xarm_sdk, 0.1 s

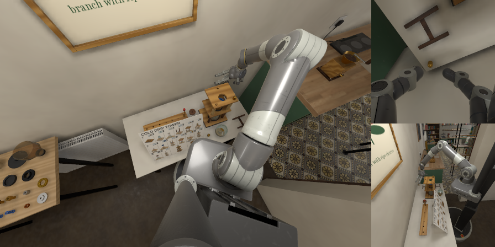R 740 16 193, 18 2 -98, -14 99 0, 33, tips 0 -29 176, 30 120 161, 0 28 178, -30 124 157. Base. Head 17 69. Camera -6 172 995, 35 10 -93, 29 -96 0
arm.set_servo_cartesian([740.0, 16.2, 192.9, -179.8, 10.4, -171.7])
arm.set_gripper_position(187)
arm.move_thumb(0.0, -29.3, 175.9)
arm.move_index(30.3, 120.1, 161.0)
arm.move_middle(0.0, 27.5, 178.2)
arm.move_ring(-30.3, 124.4, 157.3)
base.move(0.0, 0.0, 0.0)
head.move(16.6, 68.7)

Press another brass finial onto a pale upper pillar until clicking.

arm.set_servo_cartesian([780.3, 18.5, 151.4, -180.1, 13.1, -157.2])
arm.set_gripper_position(188)
arm.move_thumb(0.0, -29.2, 176.0)
arm.move_index(30.3, 123.8, 157.5)
arm.move_middle(0.0, 27.4, 178.3)
arm.move_ring(-30.3, 123.9, 157.6)
head.move(16.5, 68.7)
